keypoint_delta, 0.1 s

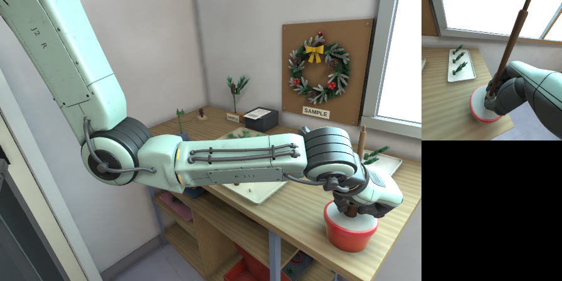R 266 417 442, -2 93 38, 100 0 5, 18, tips 19 37 148, 30 74 150, 8 74 149, -13 52 68. Camera 521, -5 44 89, 99 12 0

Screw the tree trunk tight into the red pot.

R489500502537500503506500491t503517495i499491497m500494498r500500500
